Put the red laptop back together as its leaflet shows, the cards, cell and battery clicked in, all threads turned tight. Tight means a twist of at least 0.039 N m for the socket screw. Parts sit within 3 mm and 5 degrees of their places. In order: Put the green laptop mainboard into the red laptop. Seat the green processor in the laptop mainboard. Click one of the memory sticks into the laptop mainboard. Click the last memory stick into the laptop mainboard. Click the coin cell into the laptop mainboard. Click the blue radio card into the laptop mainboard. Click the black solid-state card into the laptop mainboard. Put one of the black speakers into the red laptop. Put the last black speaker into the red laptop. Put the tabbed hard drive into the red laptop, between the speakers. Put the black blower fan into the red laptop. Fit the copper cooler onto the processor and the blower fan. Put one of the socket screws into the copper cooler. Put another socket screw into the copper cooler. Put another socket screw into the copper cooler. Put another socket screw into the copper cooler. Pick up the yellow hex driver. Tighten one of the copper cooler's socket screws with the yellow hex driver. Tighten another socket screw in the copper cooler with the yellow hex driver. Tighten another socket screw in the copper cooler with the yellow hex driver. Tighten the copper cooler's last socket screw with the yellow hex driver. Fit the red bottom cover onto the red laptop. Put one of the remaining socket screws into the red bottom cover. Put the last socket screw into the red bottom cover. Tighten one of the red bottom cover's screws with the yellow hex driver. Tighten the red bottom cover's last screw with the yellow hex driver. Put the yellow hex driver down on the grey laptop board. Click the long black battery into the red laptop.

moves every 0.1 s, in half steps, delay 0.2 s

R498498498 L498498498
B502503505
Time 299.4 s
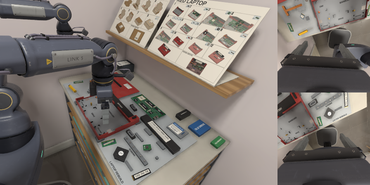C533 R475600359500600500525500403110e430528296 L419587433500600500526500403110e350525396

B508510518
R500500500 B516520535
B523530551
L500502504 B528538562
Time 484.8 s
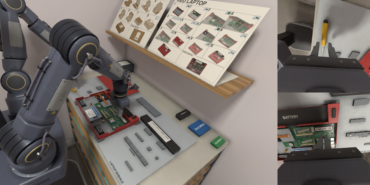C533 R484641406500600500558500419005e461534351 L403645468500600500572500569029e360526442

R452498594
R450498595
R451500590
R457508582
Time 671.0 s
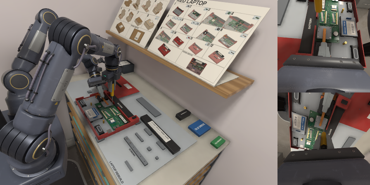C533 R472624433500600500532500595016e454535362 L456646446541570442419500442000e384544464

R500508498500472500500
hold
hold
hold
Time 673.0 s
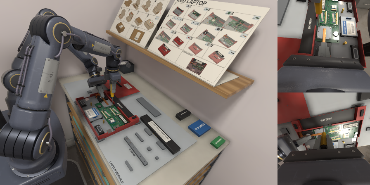C533 R473625433500600500529500404016e433534373 L456646446542570442419500442000e384544464

R500502496500624500500
R498502496500624500500
R498502496500624498500e454520530
R498502496500622500500
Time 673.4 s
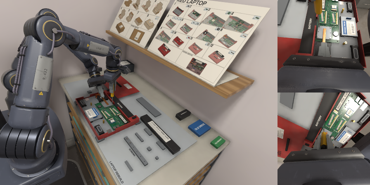C533 R473625432500600500445500416016e425536377 L456646446541570442419500442000e384544464

R498502496500626500500
R498502496500626500500
R498502496500626498500
R498502498498614500500e462532531
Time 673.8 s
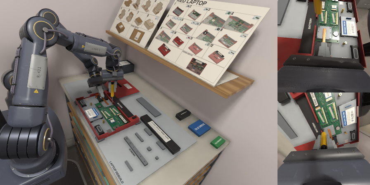C533 R473625432500600501401500489016e417540382 L456646446542570442419500442000e384544464

R498502498498574500500
hold
R498502496500508498500
R500502496
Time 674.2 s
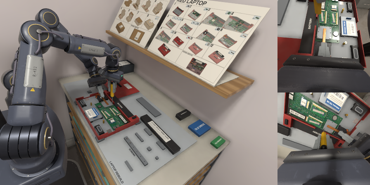C533 R472625432500600500409500541016e412545386 L456646446542570442419500442000e384544464

hold
hold
hold
hold
hold
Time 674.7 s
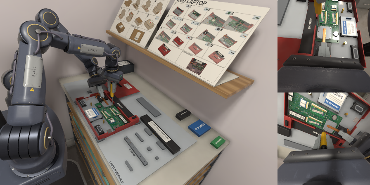C533 R472625432500600500409500542016e412544386 L456646446542570442419500442000e384544464

R500500496500486500500
R500498496500476500500
R500490496500480500500
R500484498
R500486498
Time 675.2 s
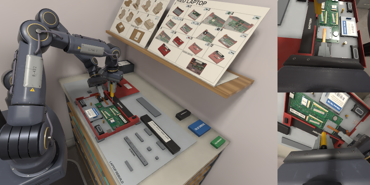C533 R472625432500600501405500532016e413543385 L456646446541570442419500442000e384544464

hold
hold
hold
R500476498 L498484498
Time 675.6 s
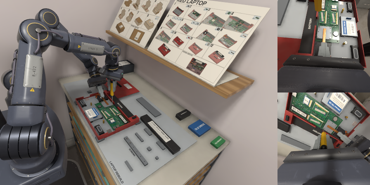C533 R472623432500600500405500531016e413543385 L456646446541570442419500442000e384544464

R502452496500498500500 L500464502502500502523
R507430485500492500500 L508452521510500505500
R516430473500484500500 L516460547517500511500
R534454447500468500500 L524478572526500518500
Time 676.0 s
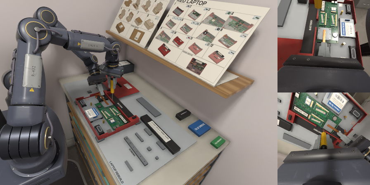C533 R473614431500600500404500529016e413540382 L456641448540573444419500442000e382541461

R550480426500452500500 L530494592532500523500
R559496411500442500500 L532504600534500525500
R558498407500440500500e542468450 L531504602534500523500e567518484
R558500407500440500500 L528504600534500523500
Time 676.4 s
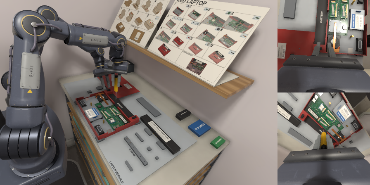C533 R482608418500600500400500498016e420533372 L462638466528588461419500442023e390540457

R560500407498438498500 L528502600536500523500
R560498407498438498500 L528504594534498523500
R560498407500438500500 L525504586530498520500
R560498405500438500500 L523508580528500518500
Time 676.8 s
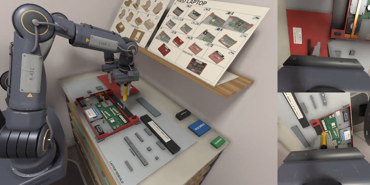C533 R495609399500600500410500456016e430527361 L467639487512598483419500441023e404546455

R560498407500438500500 L520512571523500516500
R560498407500438500500 L512518545517500511500
R559500409500438500500 L506520520508500505500
R558498407500438498500 L501512506
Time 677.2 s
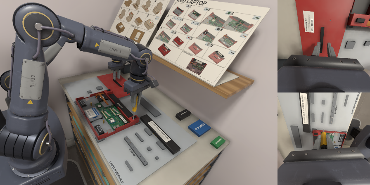C533 R508609380500600501438500421016e440525348 L472642501501600499419500441023e414555455

R560498407500438498500
R561498409498438498500e542510474
R559498409498438500500e543512480
R558498407498438500500e544516478 L498500498
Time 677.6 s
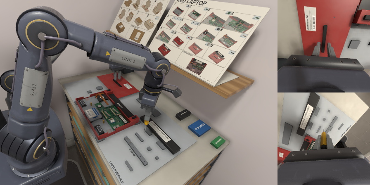C533 R521608361500600501478501402016e449526339 L472643502500600500419500441023e415557455

R559500409500440500500e546518476
R561500409500438498500e548522478
R559498409500438498500
R553498415500444498500
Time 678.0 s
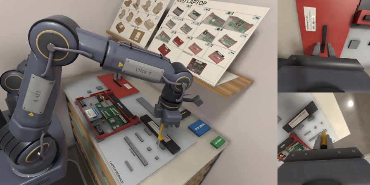C533 R534609342500600500522500402016e459529334 L472643502500600500419500441023e415557455

R546498428500450500500
R534498447500462500500
R519498468500476500500
R509498485
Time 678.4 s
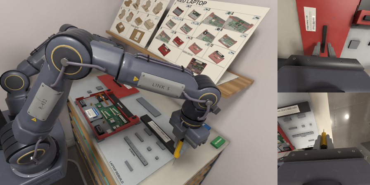C533 R544609327499600500554501416016e467534330 L472643502500600500419500441023e415557455

hold
R498498500500500498500
hold
hold
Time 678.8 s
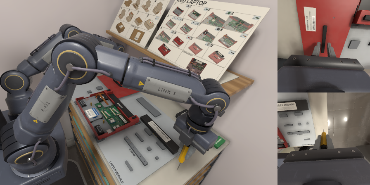C533 R546609325500600500558500419016e469535329 L472643502500600500419500441023e415557455

hold
hold
R496498500
R494498502
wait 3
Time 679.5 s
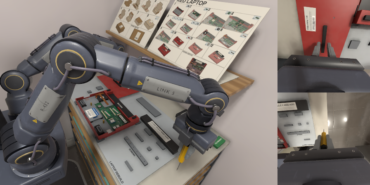C533 R545609325500600500558500419016e468534329 L472643502500600500419500441023e415557455

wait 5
L498510500
L496524500
L496532498
R498498500 L498530498
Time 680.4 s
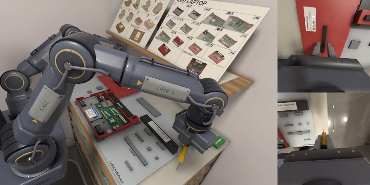C533 R545609325500600500558500419016e468534329 L472646502500600500419500441023e415558456

L498524500
L498518500
L498510500
hold
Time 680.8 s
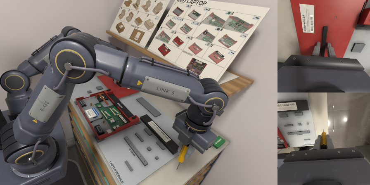C533 R545609325500600500558500419016e468534329 L472651502500600500419500441023e416560456

hold
L498498498500500498477
hold
hold
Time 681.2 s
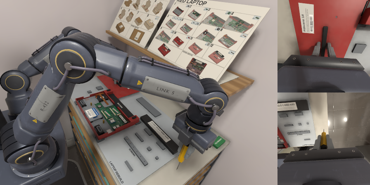C533 R545609325500600500558500419016e468534329 L472652502500600500419500441023e416560457

hold
hold
hold
hold
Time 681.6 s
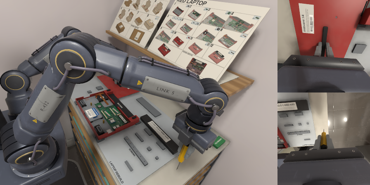C533 R545609325500600500558500419016e468534329 L472652502501600500419500441013e416560457

L498500500
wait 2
L498478500
L498456500
L498440500
L496442496
L481458488
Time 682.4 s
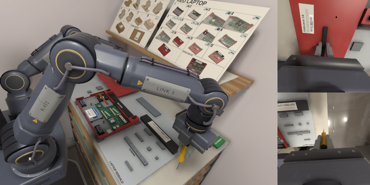C533 R545609325500600500558500419016e468534329 L472645502501600500419500441013e415557456

L466476475
L458484455e473450470
L460484435
L471488414
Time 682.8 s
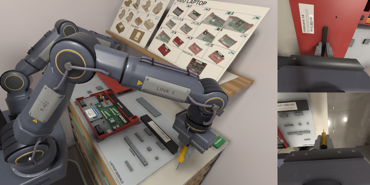C533 R545609325500600500558500419016e468534329 L466639497501600500419501441013e409548452

L482494401
L491498392
L491498392
L491498396
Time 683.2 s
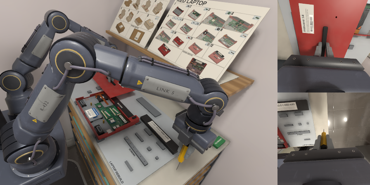C533 R545609325500600500558500419016e468534329 L463638477501600500419501441013e404538442

L491498394
L491498392
L491496394
L489498397e496484450
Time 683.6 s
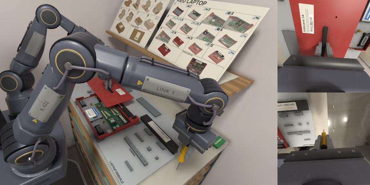C533 R546609325500600500558500419016e468534329 L461638455501600500419501441013e401533433

L489498397
L491498394
L491498394
L490504406500502502500
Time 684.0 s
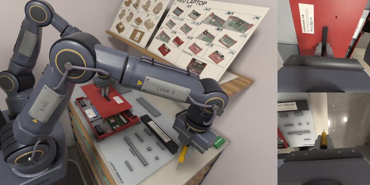C533 R546609325500600500558500419016e468534329 L460638436501600500419501441013e400530425

L492510426
L494518456
L497522482
L498514496
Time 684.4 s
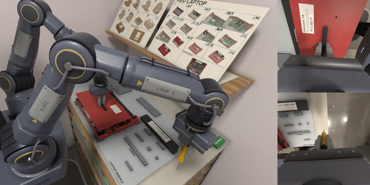C533 R546609325500600500558500419016e468534329 L459640417500600501419500442013e401529415

L498504500
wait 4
L496498502
hold
hold
